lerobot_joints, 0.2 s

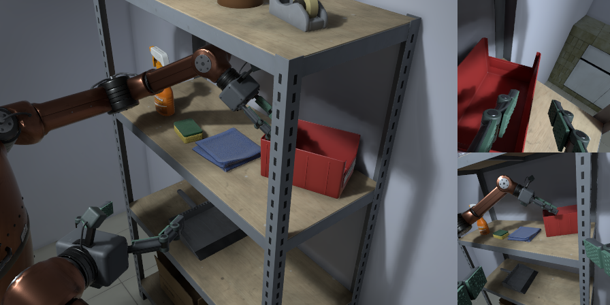R joints 48 45 -9 107 -77 63 -31, 538 -43 1264, 25 94 -22, 97 -24 9, 138. L joints 54 69 -17 76 -98 65 -11, 766 398 1192, 75 -28 -59, -35 -94 0, 50. Torso joints 393. Camera 785 -682 1842, -12 82 -55, 99 14 0
{"right_j1.pos": 48.0, "right_j2.pos": 45.5, "right_j3.pos": -8.5, "right_j4.pos": 107.4, "right_j5.pos": -76.5, "right_j6.pos": 63.1, "right_j7.pos": -30.8, "right_grip.pos": 100, "left_j1.pos": 54.4, "left_j2.pos": 69.1, "left_j3.pos": -16.8, "left_j4.pos": 76.1, "left_j5.pos": -97.5, "left_j6.pos": 65.1, "left_j7.pos": -10.6, "left_grip.pos": 36, "t1.pos": 393.0}

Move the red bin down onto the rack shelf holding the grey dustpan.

{"right_j1.pos": 48.0, "right_j2.pos": 45.4, "right_j3.pos": -8.5, "right_j4.pos": 107.3, "right_j5.pos": -76.4, "right_j6.pos": 63.1, "right_j7.pos": -30.8, "right_grip.pos": 100, "left_j1.pos": 62.1, "left_j2.pos": 65.1, "left_j3.pos": -21.3, "left_j4.pos": 68.3, "left_j5.pos": -100.7, "left_j6.pos": 68.2, "left_j7.pos": -11.5, "left_grip.pos": 36, "t1.pos": 393.0}
